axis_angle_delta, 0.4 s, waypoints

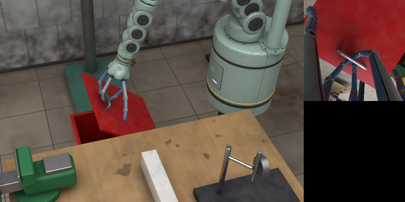R 583 -48 762, 35 0 -93, 29 95 11, 173, tips 0 -141 169, 4 -1 189, 76 105 176, -4 6 191, -7 -2 191. Camera 888 1354 2092, -25 -69 -68, -95 31 3

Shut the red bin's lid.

position: 5.8 0.2 -7.5; rotation: 0.21 -0.98 -0.03 1.3; gripper: 15.7; thumb: 0.0 0.1 0.1; index: -0.3 0.1 -0.1; middle: 0.0 0.0 0.0; ring: 0.5 -0.6 -0.2; little: 0.6 0.2 -0.3
